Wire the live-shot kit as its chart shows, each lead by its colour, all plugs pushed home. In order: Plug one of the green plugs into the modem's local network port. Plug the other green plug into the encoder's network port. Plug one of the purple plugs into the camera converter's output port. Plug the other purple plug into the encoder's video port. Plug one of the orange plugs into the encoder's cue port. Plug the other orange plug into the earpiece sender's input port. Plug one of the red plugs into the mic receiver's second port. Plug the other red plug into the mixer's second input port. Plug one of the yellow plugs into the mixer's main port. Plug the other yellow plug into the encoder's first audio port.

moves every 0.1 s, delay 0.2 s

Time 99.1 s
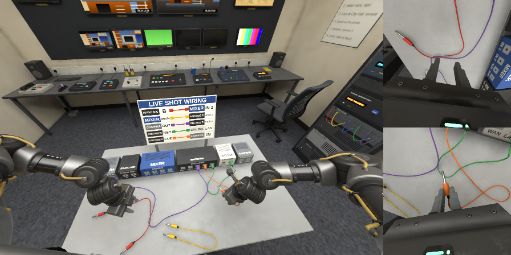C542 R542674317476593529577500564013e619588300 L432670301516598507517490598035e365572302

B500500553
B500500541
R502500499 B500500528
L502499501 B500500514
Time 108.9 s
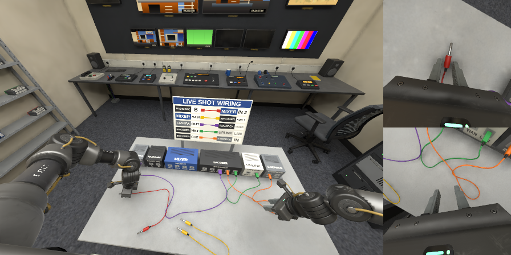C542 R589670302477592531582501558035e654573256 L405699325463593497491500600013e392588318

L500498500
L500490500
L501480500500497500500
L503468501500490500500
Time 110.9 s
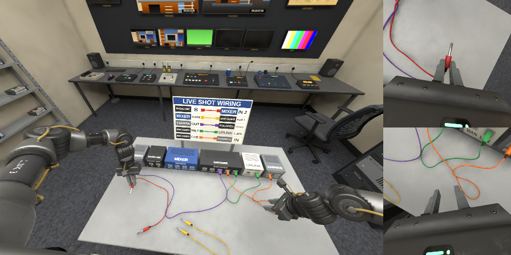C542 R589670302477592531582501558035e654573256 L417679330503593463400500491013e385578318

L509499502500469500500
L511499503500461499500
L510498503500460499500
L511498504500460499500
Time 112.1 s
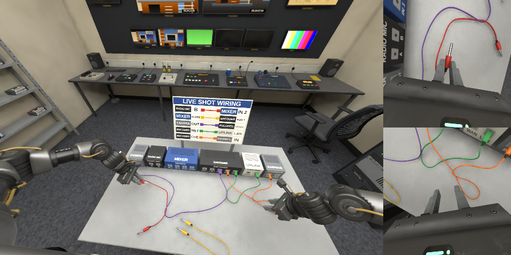C542 R589670302477592531582501558035e655573256 L429678333538593499497500400013e365585296

L512499504500461499500
L511499503500460499500
L511499503500460500500e504509500
L511499504500460500500e509510506
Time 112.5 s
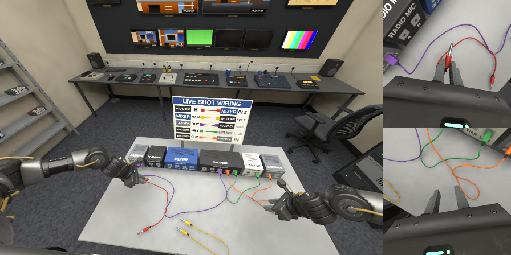C542 R589670302477592531582501558035e654573256 L434677335533593519551500414013e363588291

L512499505500461500500e515512511
L513502507500461500500e522516516
L512506512500462500500
L511514520500467500500
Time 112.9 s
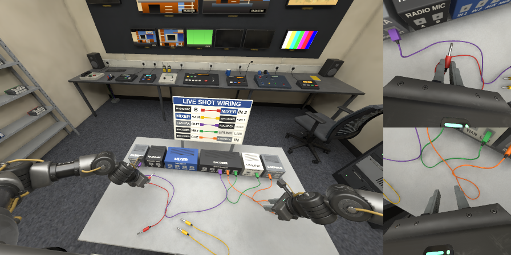C542 R589670302477592531582501558035e654573256 L438678337518592534589500454013e368594295

L509519526500475500500
L506519524499485500500
L504514518500493500500
L501507510
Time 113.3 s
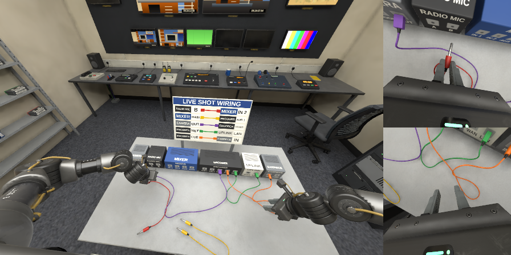C542 R589670302477592531582501558035e654573256 L442684346505593537599500489013e380601302

hold
L500500500500500500500
hold
hold
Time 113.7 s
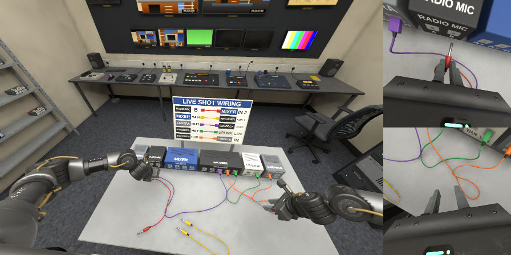C542 R589670302477592531582501558035e654573256 L442686348504593538600500490013e382602303

hold
L500501503
L501502507499500500500
L501502509
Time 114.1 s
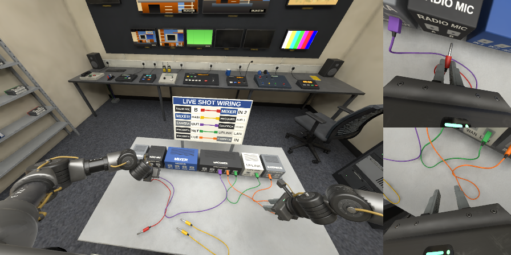C542 R589670302477592531582501558035e654573256 L443686349504593537600500491013e382602303

L501502510499500500500
L501501509
L501500508
L501500507
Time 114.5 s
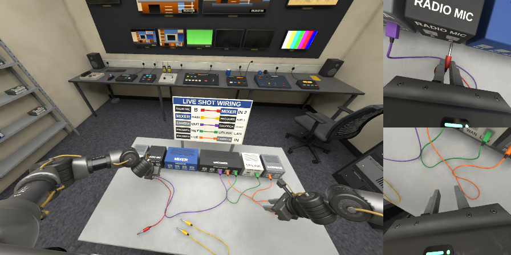C542 R589670302477592531582501558035e654573256 L443687353504593536600500491013e384602304

L501500507
L501500507
L501500509e505496507
L501500507e504496506
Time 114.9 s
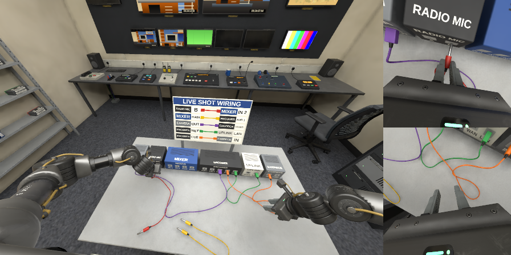C542 R589670303477592531582501558035e654573257 L443687356504593537600500491013e385602306

Le502499503
L501499501500500500500
hold
hold
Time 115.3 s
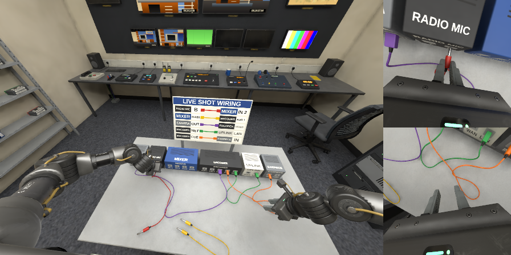C542 R589670302477592531582501558035e654573256 L443687357503593536600500491013e386601307

L501500505
L502500508
L502499512
L502499515
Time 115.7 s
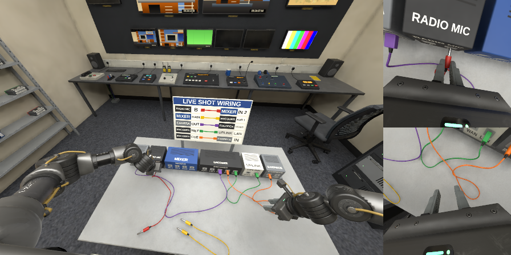C542 R589670303477592531582501558035e654573257 L443687358503594535600500491013e387601308

L502500514
L502500516
L502500517
L503500519
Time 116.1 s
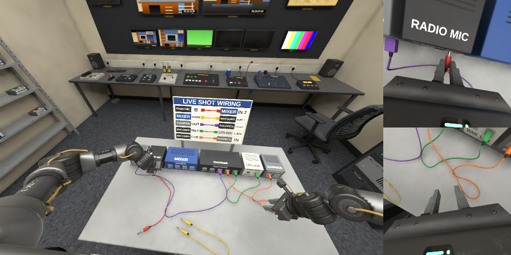C542 R589670303477592531582501558035e654573257 L444687360503594534600500490013e389601310

hold
L502500512
hold
hold
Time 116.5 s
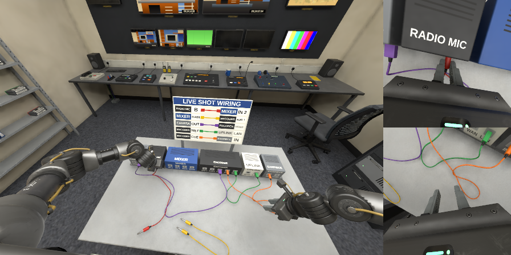C542 R589670303477592531582501558035e654573257 L444687362503594534600500491013e390601310

L502500505
L501500501
L501500500
L501500498
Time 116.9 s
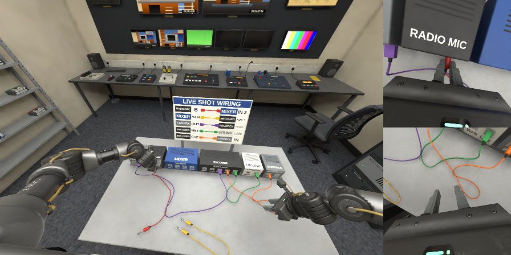C542 R589670302477592531582501558035e654573256 L444687362503594535600500491013e389601310

hold
R500500500
hold
L500500498
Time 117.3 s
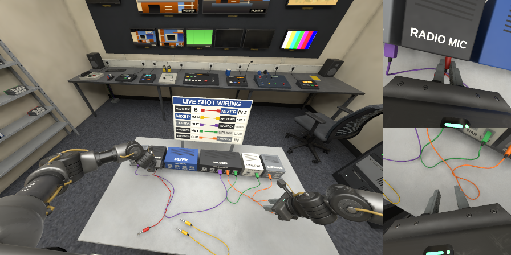C542 R589670302477592531582501558035e654573256 L444687362503593536600500491013e389601309

hold
L500500498500500500519
hold
hold
hold
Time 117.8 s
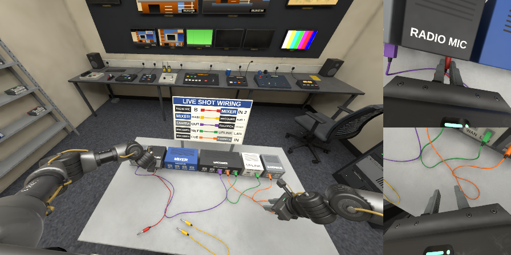C542 R589670302477592531582501558035e654573256 L444687361503593536600500491021e389601309

L500499499
R500500499 L501500500
L500496498500501500500
L499488493
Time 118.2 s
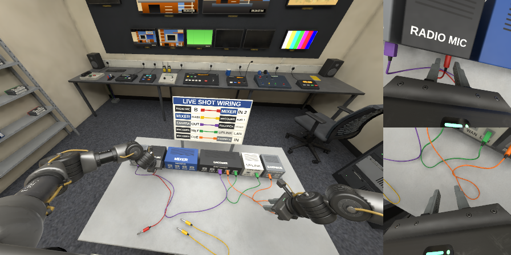C542 R589670302477592531582501558035e654573256 L444687361503593536600500491032e389601309

L498478484501505500500
L498470475501512500500
L498470470500522500503
L499477469500531500500e471480487
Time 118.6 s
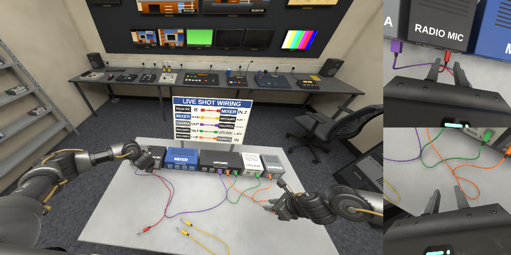C542 R589670302477592531582501558035e654573256 L443679355506593536599500483032e383598307

L499488470500536500500
L500495473500538500500
L500500476499539500500
L501502478499539500500
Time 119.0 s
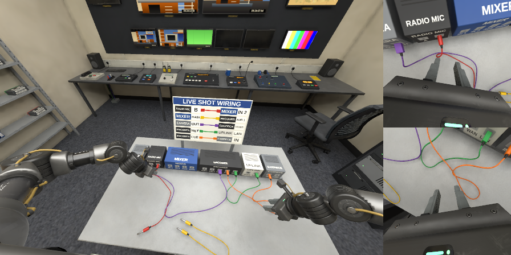C542 R589670302477592531582501558035e654573256 L443673344521593530580501440035e372591301

L500502478500539500500
L501502478500539499500
L500502478500539499500
L500502478500539500500e501493506
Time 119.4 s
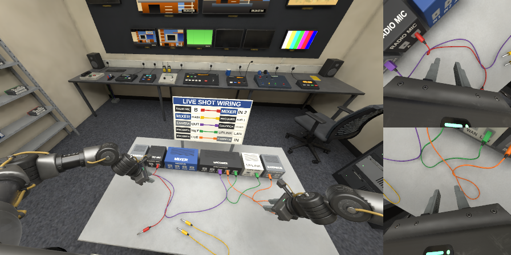C542 R589670302477592531582501558035e654573256 L443674335533593514537501407035e368589298

L500502478500538500500e504493509
L501502478500538500500e508495512
L501502478500539500500
L500502478500539500500
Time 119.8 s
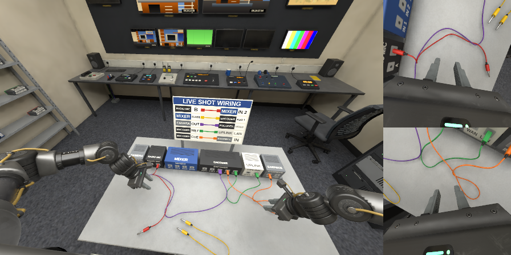C542 R589670302477592531582501558035e654573256 L444674324536593493478501403035e369586301

L500502478499539500500
L500502479500538500500
L501502478500539500500
L501502478500538500500
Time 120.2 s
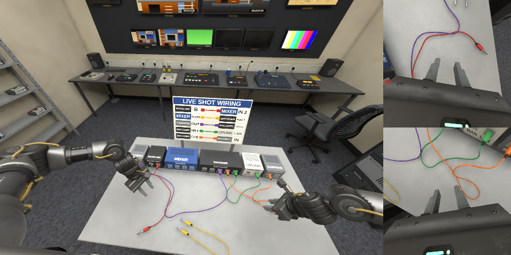C542 R589670302477592531582501558035e654573256 L444675317529593477435501424035e375586307

L500502478500538501500
L500502478500538501500e526497520
L500502477500539500500e530490524
L500502478500539500500e533485526
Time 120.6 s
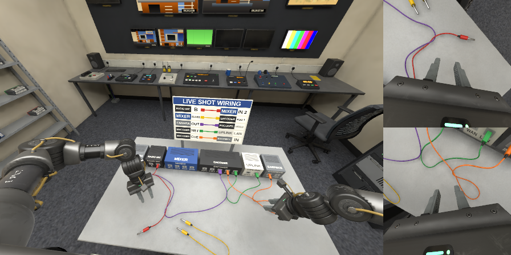C542 R589670302477592531582501558035e654573256 L444676308512593466405501468035e384586314

L500501478500538501500e536489524
L501501478500539501500e538495521
L501502478499538500500e541495519
L500502478499538500500e543497517
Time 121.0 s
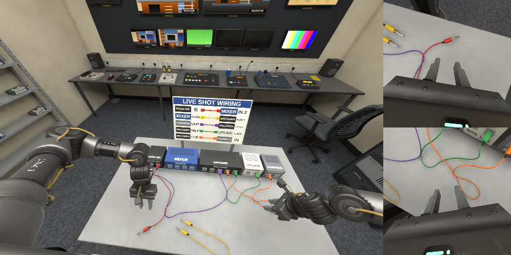C542 R589670302477592531582501558035e654573256 L444677299492593465403500522035e398582323

L499503479500538501500
L500506478500538501500e548508510
L501511479500535500500e551507508
L501518482500531500500
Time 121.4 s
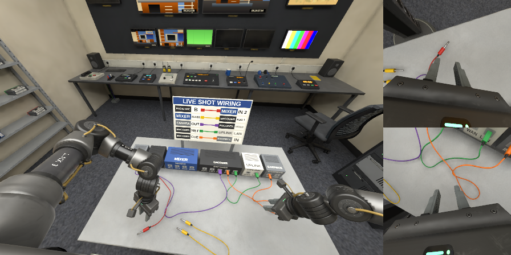C542 R589670302477592531582501558035e654573256 L444678290474593473428500569035e415583329

R500500500 L500521487500523500500
L500521492500513500500
L499516497500506500500
hold
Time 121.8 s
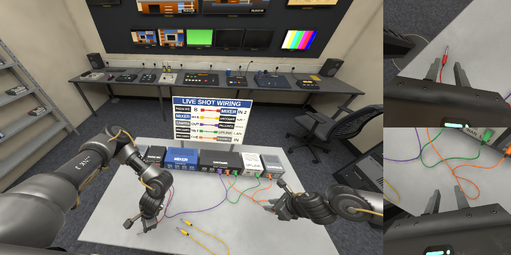C542 R589670302477592531582501558035e654573256 L444687284467593484456500590035e429589329

hold
hold
L501506499500498500500
L501512499
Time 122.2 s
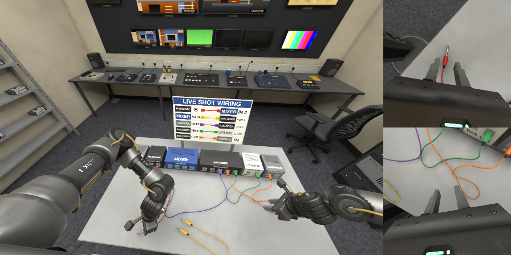C542 R589670302477592531582501558035e654573256 L444688284466593484457500590035e430591328

L501518499500498500500
L501519499
L501517499500499500500
L501513500
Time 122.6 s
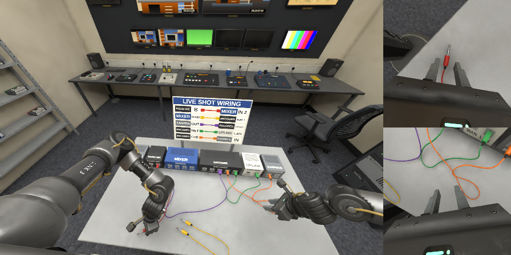C542 R589670302477592531582501558035e654573256 L445694284467593483454500589035e429595326

L501508500
L500505500
hold
L499501500500500500465
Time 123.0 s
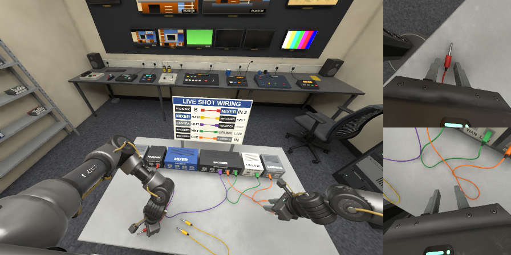C542 R589670302477592531582501558035e654573256 L445698284467593483454500589035e429598325

hold
hold
hold
hold
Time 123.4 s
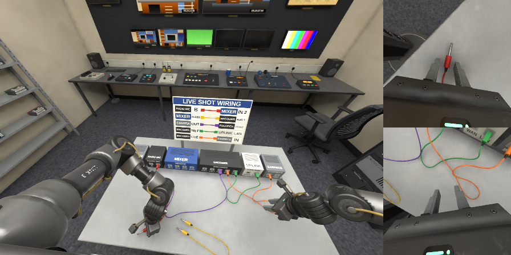C542 R589670302477592531582501558035e654573256 L445699284467593483454500589019e429598325

hold
L500498500
L500490500501499500500
L501480501500497500500
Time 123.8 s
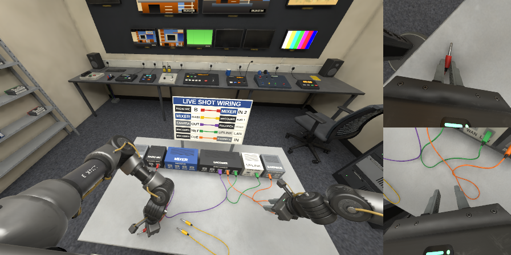C542 R589670302477592531582501558035e654573256 L445698284467593483454500589012e429598325

L503468504500490500500
L504461507500482500500
L506466512500472500500
L507477515499466500500e468475504
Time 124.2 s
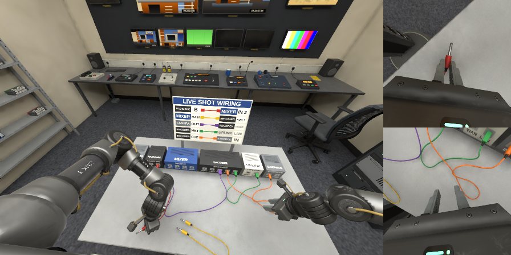C542 R589670302477592531582501558035e654573256 L446685286470593478439499579012e425590328

L508487516499462500500e466484499
L509494516500461500500e466490496
L509498516500461500500e466495493
L510498517500462499500e467496491
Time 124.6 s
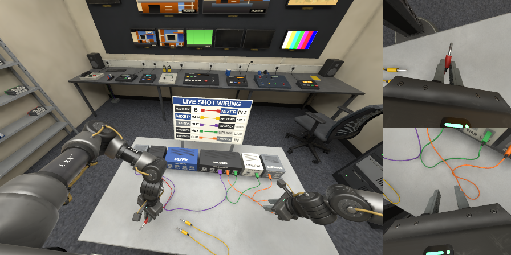C542 R589670302477592531582501558035e654573256 L449680291483593467410499543012e413582328

L510498516500462499500
L509499516500461500500
L508499516500461500500
L509498516500462500500
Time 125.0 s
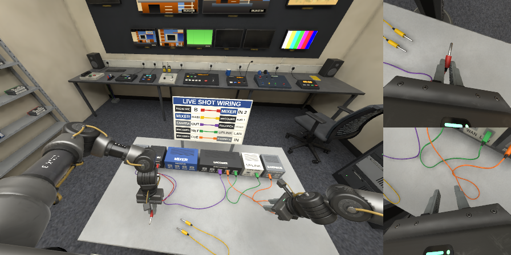C542 R589670302477592531582501558035e654573256 L454680299506593463401500484012e400582324

L509498516500462499500
L509499516500461499500
L509499517501461500500e477504485
L509498516501462500500e483504487
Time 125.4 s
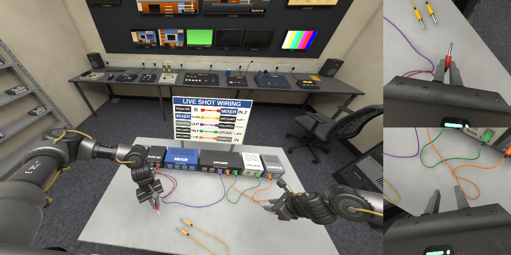C542 R589670302477592531582501558035e654573256 L457679305523593470420500440012e389584318

L510498516500461500500e482505486
L509498516500462499500e485507486
L509499516500461499500
L509499516500461500500
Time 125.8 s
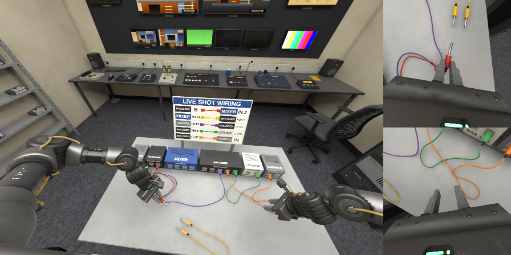C542 R589670302477592531582501558035e654573256 L460678312535593486462500407012e382586312

L509498516500461500500
L509498517500462500500
L509498516500462500500e506508501
L510498516500462500500
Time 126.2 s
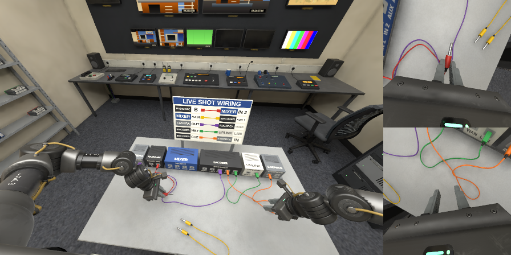C542 R589670302477592531582501558035e654573256 L464678318537593506516500401012e380590309

L509499516500462500500
L510499516500461500500
L510499517500461500500
L510499518500461500500e538506519
